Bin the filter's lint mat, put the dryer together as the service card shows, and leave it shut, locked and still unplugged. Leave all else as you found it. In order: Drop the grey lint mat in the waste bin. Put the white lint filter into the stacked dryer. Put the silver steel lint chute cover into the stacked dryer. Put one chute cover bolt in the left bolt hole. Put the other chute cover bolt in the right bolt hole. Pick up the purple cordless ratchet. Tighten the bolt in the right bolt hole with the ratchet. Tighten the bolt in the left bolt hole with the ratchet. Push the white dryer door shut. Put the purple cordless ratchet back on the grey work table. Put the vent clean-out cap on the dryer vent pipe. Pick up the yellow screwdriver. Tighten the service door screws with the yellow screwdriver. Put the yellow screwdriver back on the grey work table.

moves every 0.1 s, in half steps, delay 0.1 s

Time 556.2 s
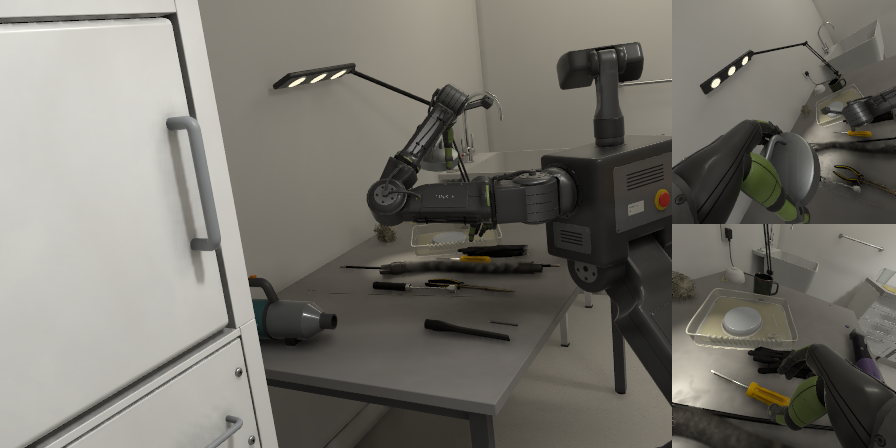C513 R593647784469593521556500583044t515517624i524576625m506576625r490540566l479539560e669601740 L560568701492595530522531407096t515515621i521391622m504391625r488394622l472394600e521578632

hold
hold
R502496501
R504496501
R504496501
hold
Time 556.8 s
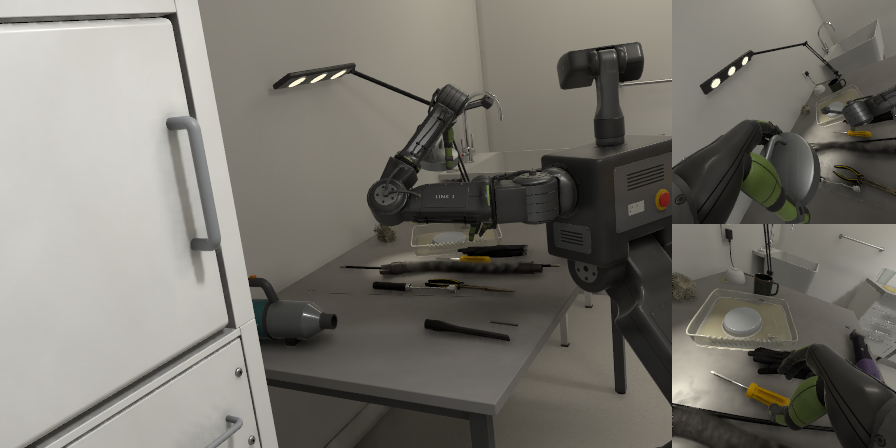C513 R593647784469593521556500583044t515517624i524576625m506576625r490540566l479539560e669601740 L560568701492595530522531407096t515515621i521391622m504391625r488394622l472394600e521578632

hold
R498522506
R493546513499500502500
R493556514499502502500
R493554513
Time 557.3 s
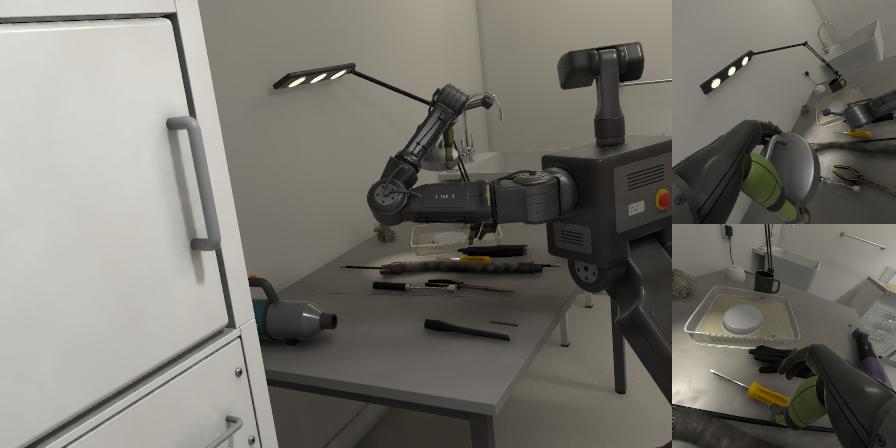C513 R592654786469593520556500583044t515517624i524576625m506576625r490540566l479539560e666605738 L560568701492595530522531407096t515515621i521391622m504391625r488394622l472394600e521579632

R495548509
R495540507
R496534505
R495530502
R499518502
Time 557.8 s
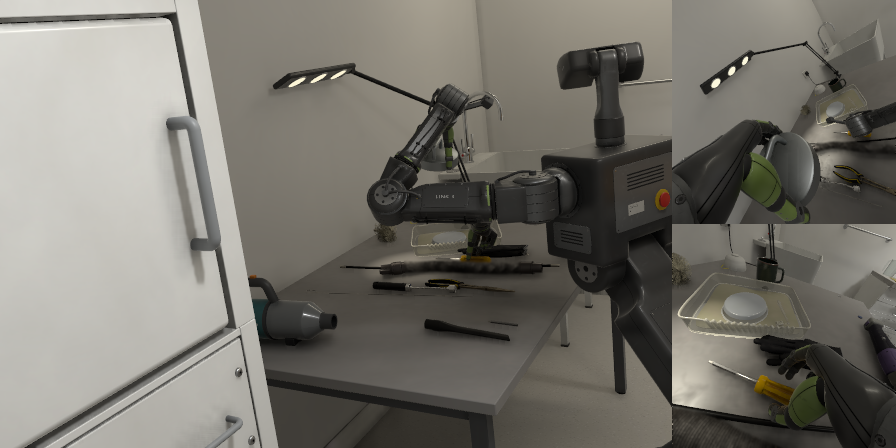C513 R589666789469593521557501583044t515517624i524576625m506576625r490540566l479539560e662610735 L560568701492595530522531407096t515515621i521391622m504391625r488394622l472394600e521578632

hold
hold
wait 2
R503498499
R503502499
R503504499
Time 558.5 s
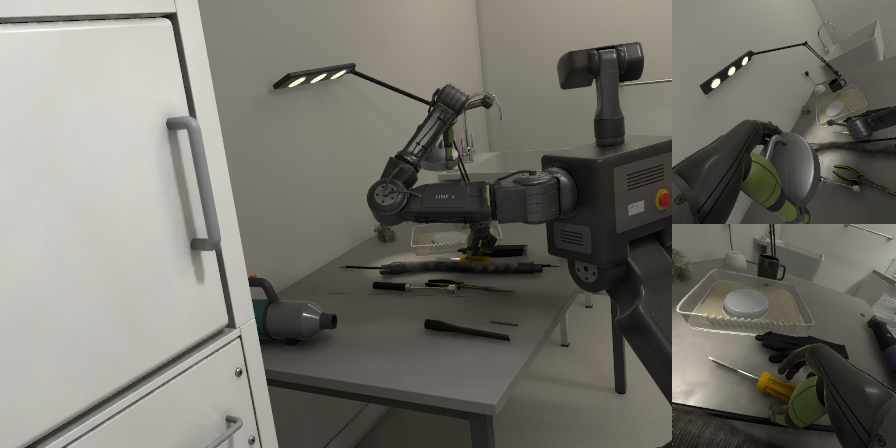C513 R589668789469593521557500582044t515517624i524576625m506576625r490540566l479539560e662611734 L560568701492595530522531407096t515515621i521391622m504391625r488394622l472394600e521578632

R503506499
R503506499
R501504498
R501504498e494496498
R503506499
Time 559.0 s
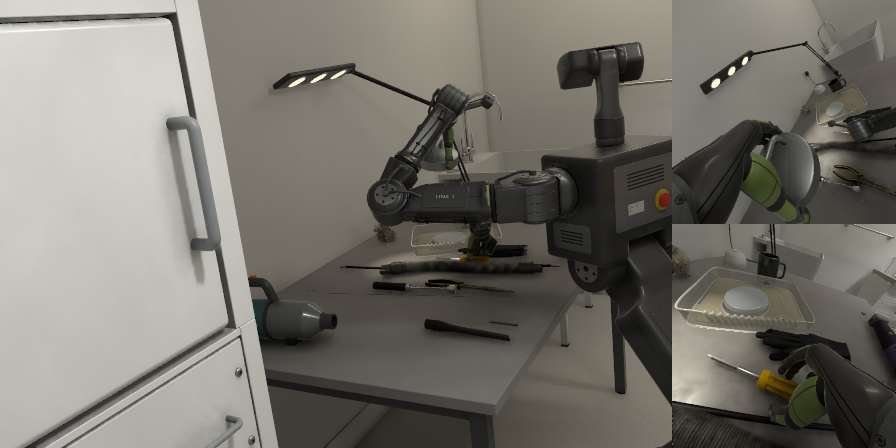C513 R589670789469593521557500582044t515517624i524576625m506576625r490540566l479539560e661611734 L560568701492595530522531407096t515515621i521391622m504391625r488394622l472394600e521578632

R503496499
hold
hold
hold
hold
